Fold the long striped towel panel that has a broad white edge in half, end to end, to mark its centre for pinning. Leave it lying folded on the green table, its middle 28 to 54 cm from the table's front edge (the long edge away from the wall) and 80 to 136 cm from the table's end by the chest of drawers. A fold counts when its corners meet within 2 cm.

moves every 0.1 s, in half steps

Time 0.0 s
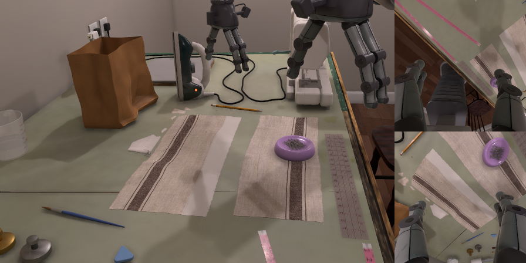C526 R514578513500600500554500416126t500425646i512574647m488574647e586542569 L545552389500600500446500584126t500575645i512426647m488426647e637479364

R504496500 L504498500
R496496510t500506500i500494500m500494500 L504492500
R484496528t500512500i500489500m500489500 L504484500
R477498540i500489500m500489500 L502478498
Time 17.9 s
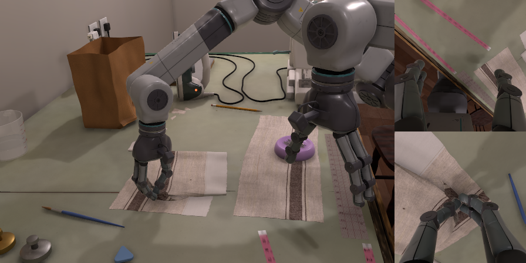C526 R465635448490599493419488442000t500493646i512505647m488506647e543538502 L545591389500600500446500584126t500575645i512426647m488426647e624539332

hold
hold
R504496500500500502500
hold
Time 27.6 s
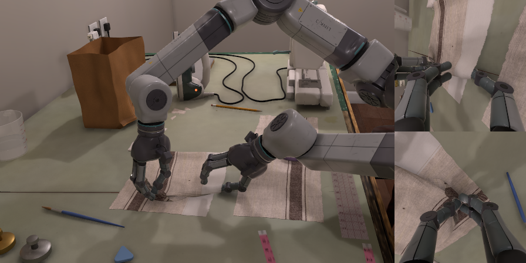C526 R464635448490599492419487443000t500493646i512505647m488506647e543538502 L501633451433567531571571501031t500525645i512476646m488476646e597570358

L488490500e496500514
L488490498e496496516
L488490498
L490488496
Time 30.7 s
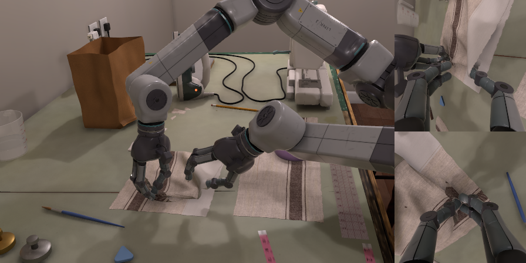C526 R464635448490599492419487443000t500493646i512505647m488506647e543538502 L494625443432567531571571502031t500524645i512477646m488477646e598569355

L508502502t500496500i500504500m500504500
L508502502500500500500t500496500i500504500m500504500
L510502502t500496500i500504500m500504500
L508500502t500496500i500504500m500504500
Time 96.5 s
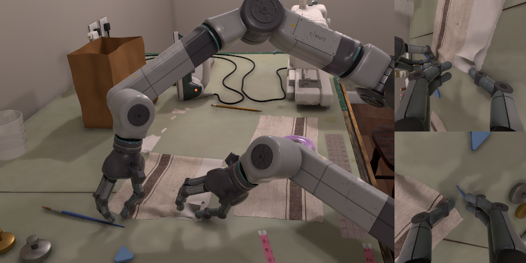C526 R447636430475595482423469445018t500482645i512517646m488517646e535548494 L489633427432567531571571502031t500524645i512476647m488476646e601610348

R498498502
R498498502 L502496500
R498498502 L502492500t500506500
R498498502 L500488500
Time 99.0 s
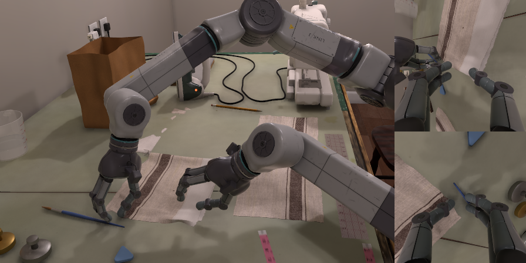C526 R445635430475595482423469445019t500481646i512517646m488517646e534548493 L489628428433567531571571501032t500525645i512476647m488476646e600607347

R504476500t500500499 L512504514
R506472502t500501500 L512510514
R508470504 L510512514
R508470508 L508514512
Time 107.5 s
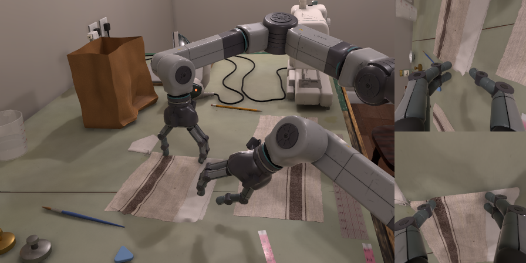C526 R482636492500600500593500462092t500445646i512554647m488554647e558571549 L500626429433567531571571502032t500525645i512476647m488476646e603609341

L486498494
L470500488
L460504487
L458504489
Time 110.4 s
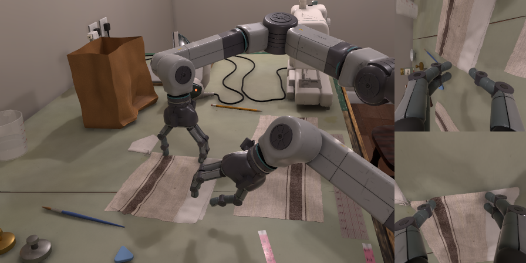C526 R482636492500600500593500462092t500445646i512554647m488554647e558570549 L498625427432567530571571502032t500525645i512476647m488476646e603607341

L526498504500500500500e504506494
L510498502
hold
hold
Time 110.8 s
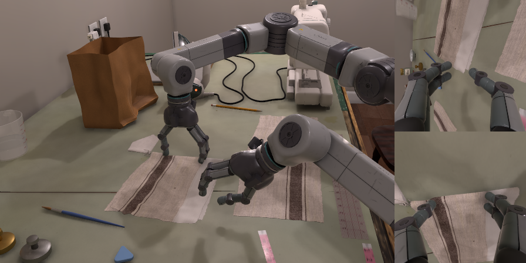C526 R482636492500600500593500462092t500445646i512554647m488554647e558570549 L501625427432567530571571502032t500525645i512476647m488476646e603608340

hold
L488498494
L470502490500502500500
L462506489
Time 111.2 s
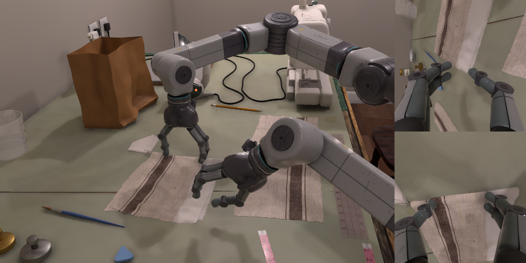C526 R482636492500600500593500462092t500445646i512554647m488554647e558570549 L497626426433567531571570501032t500525645i512476647m488476646e603608341

L460510491
L462514491
L464516491
L470518490
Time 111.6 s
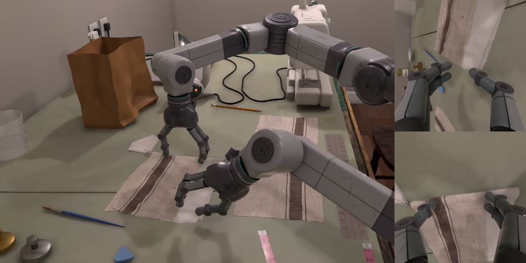C526 R482636492500600500593500462092t500445646i512554647m488554647e558570549 L488630424433567531571570501032t500525645i512476647m488476646e601607346

L478516494
L488514496
L498510498
L502506500
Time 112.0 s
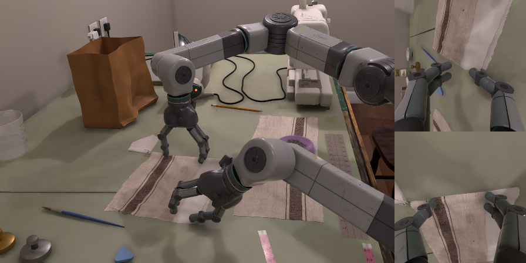C526 R482636492500600500593500462092t500445646i512554647m488554647e558570549 L485633424433567531571571501032t500525645i512476647m488476646e600609348

L504502500
hold
L504498502
L504498504
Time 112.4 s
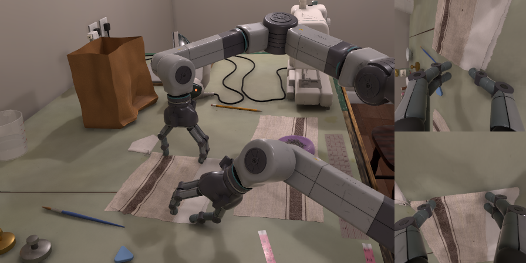C526 R482636492500600500593500462092t500445646i512554647m488554647e558570549 L485634424433567531571571501031t500524645i512476647m488476646e601609348

L504496508
L504494508t500501501e496494506
L504492508e496494506
L506492508e498496508
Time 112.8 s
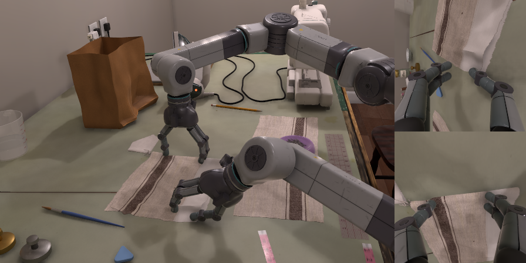C526 R482636492500600500593500462092t500445646i512554647m488554647e558571549 L486633426433567531571571501032t500525646i512476647m488476646e600608348

L506492510
L506492510
L506496510
L506496508
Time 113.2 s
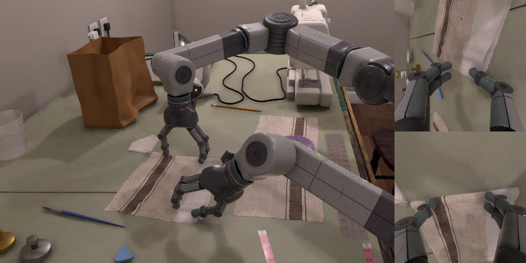C526 R482636492500600500593500462092t500445646i512554647m488554647e558570549 L486633428433567531571571501032t500525646i512476647m488476646e600608349

L506496506
L504496504
hold
hold
hold
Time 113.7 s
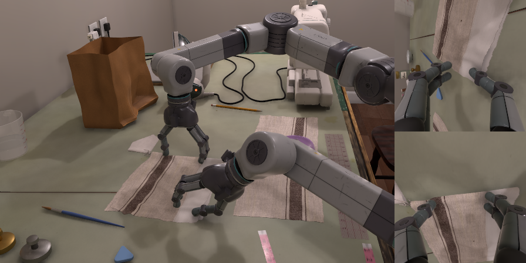C526 R482636492500600500593500462092t500445646i512554647m488554647e558570549 L487633429433567531571571501032t500525646i512476647m488476646e600608350

L502482498502500500500
L504466498
L520462498
L538470497
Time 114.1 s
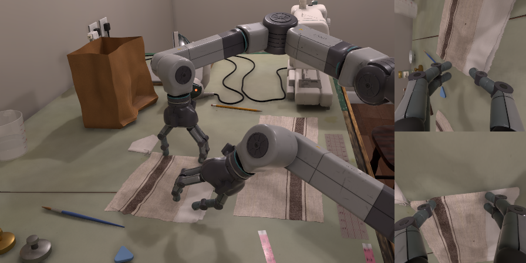C526 R482636492500600500593500462092t500445646i512554647m488554647e558570549 L488628429433567531571571502032t500525646i512476647m488476646e600606349

L548480495
L550486495
L550490495e512506470
L544492495e512504474
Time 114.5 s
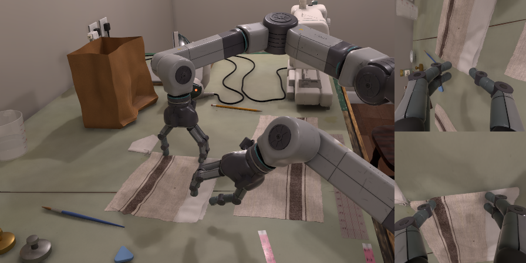C526 R482636492500600500593500462092t500445646i512554647m488554647e558571549 L498625428432567531571571502032t500525646i512476647m488476646e602608342

L528496498e506504488
L512496500500500500500e502502500
Le498500504
hold
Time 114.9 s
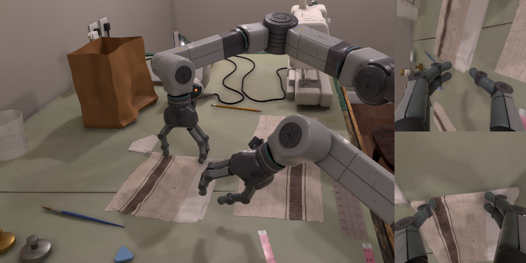C526 R482636492500600500593500462092t500445646i512554647m488554647e558570549 L501625428432567531571571502032t500525646i512476647m488476646e604608340

hold
R506486500 L504488498500500498500
R506478502 L506476496498500494500
R506470502 L508468496496500492500
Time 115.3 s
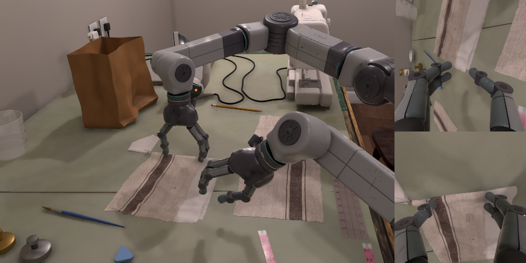C526 R482634492500600500593500462092t500445646i512554647m488554647e558570549 L501623427434568531572569501032t500525646i512476647m488476646e603607340

R506464502 L510466496494500490500
R506454500 L512462496494500488500
R506450500 L512456494494500486500
R506448496 L512452492494500484500
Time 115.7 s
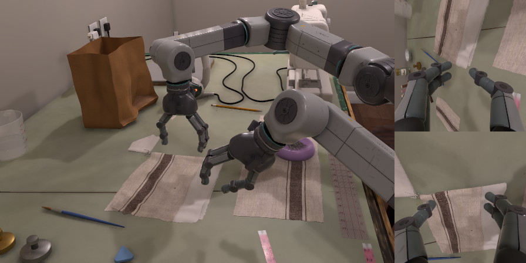C526 R483626492500600500593500462092t500445646i512554647m488554647e559567548 L503616426440575528578563499032t500525646i512476647m488476646e601600342

R508446494 L514446492494500484500e486450518
R508448492 L516444492492500482500
R508454492 L516444492492500482500
R506470494 L512462496494500488500
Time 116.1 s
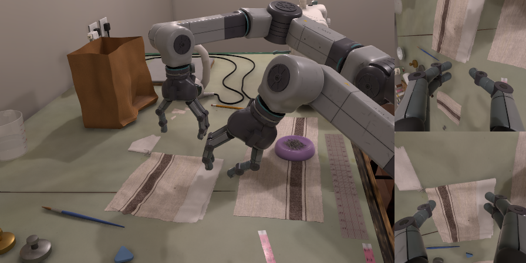C526 R483616490500600500593500462092t500445646i512554647m488554647e559562547 L506605424450583523585553495032t500525646i512476647m488476646e599589346

R506486498
hold
hold
R516476496t500498500i500502500m500502500 L508480494498500496500t500502499i500497499m500498500
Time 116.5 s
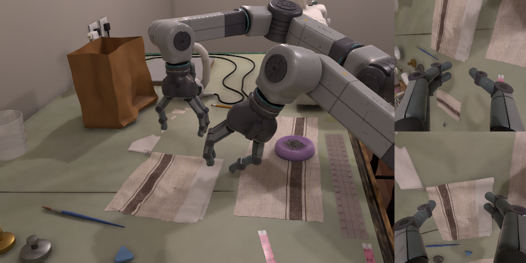C526 R483615490500600500593500462092t500445646i512554647m488554647e560561547 L506604424452585522586550495032t500525646i512476647m488476646e598588346

R530454490t500493500i500508500m500508500 L514464490496500490500t500508499i500492499m500492500
R540436485t500489500i500513500m500513500 L520452488494500486500t500513500i500486500m500487500
R542434485t500487501i500517500m500517500 L522450488494500484500t500517500i500483500m500483500
R542434483t500488500i500512500m500512500e506480496 L520448486492500484500t500518500i500481500m500481500
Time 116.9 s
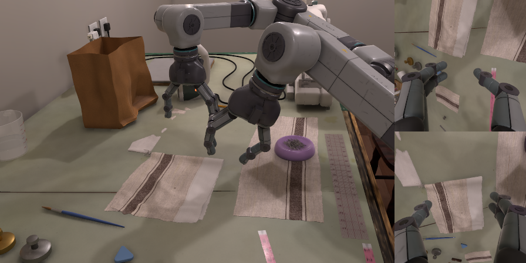C526 R490604487500600500593500462114t500434646i512566647m488566647e563558547 L509595422460590519590542493055t500537646i512465647m488465647e598581349

R542432483i500508500m500508500 L520448486492500482500t500519500i500481500m500481500
R542434483t500495499m500503500 L520450486494500484500t500519500i500481500m500481500e502444524
R540438485 L520454488494500484500t500517500i500481500m500481500e508438520
R534450488t500498500 L518460488494500488500t500520500i500483500m500483500e506446520
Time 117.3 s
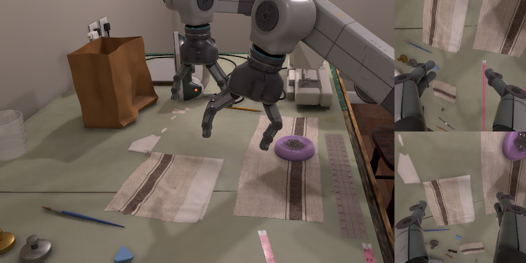C526 R498591484500600500593500462126t500426645i512574647m488574647e565553547 L513586419471595514595531491099t500559646i512443647m488442647e598569354

R526462490 L514470492496500492500t500517499i500487500m500487500e502464520
R514478496 L506484494498500496500t500510500i500489500m500489500e502484512
L504492498t500504500m500494500e500490510
Lt500501500i500497500e498500506
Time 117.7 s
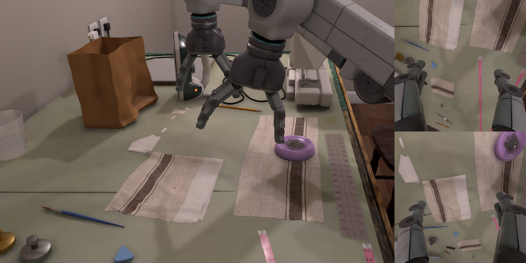C526 R501586482500600500593500462126t500425646i512574647m488574647e566551547 L515582417475596512596527490126t500575646i512426647m488426647e599564355

L504496500
hold
hold
hold
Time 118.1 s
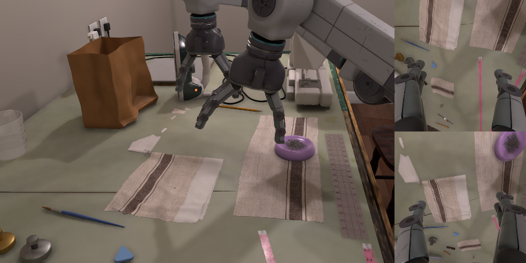C526 R501586482500600500593500462126t500425646i512574647m488574647e566552546 L515582417475596512596527490126t500575645i512426647m488426647e599564355

R504496500 L506496500
hold
hold
hold
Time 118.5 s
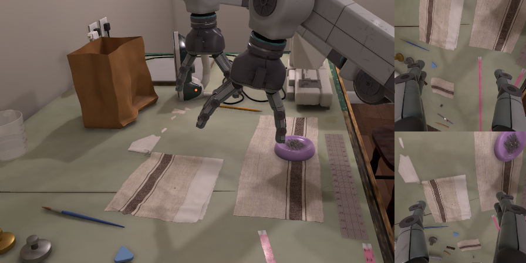C526 R501586482500600500593500462126t500425646i512574647m488574647e566552546 L515582418474596512596527490126t500575645i512426647m488426647e599564355

hold
hold
hold
hold
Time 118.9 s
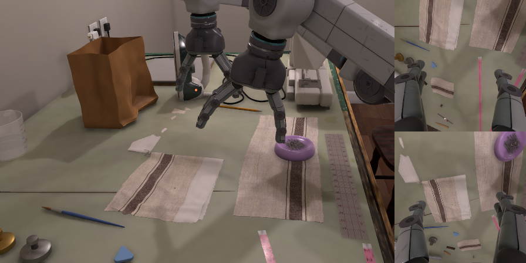C526 R501586482500600500593500462126t500425646i512574647m488574647e566552546 L515582418474596512596527490126t500575645i512426647m488426647e599564355

hold
hold
hold
hold
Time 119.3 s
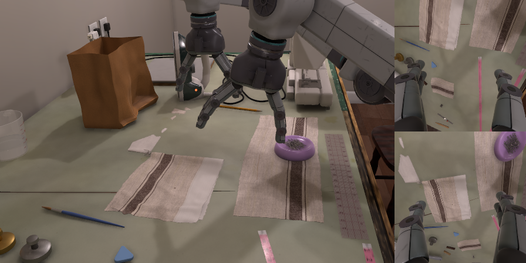C526 R501586482500600500593500462126t500425646i512574647m488574647e566552546 L515582418474596512596527490126t500575645i512426647m488426647e599564355

done
